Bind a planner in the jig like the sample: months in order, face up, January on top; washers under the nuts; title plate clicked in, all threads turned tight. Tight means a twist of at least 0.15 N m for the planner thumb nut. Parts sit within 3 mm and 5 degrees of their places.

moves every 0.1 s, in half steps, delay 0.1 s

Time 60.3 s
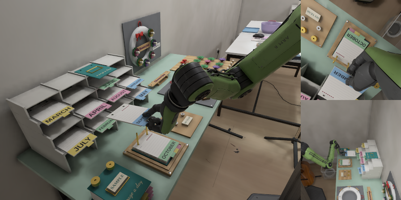C532 R499591366422535552528594479000t515542623i523554625m506553625r490543556e573577393

R565518490491502497500
R530510494
hold
hold
hold
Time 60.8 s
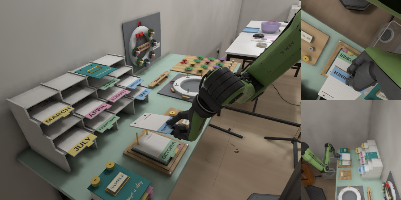C532 R511594364423539551529592473000t515542623i523554625m506553625r490543556e579580394

R500498500
hold
R500498500
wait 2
R499520503503502493500
R499538503506504487500t509550459
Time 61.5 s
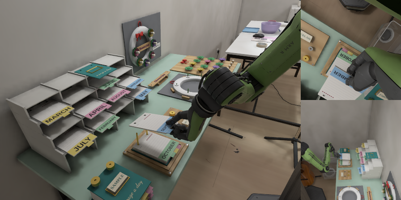C532 R511596365424540551531591474000t515542623i523554625m506553625r490543556e579580394

R498536501506502487500
R499526498503500491500
R499522498503500491500
R500524500503498493500
R500534500501498494500
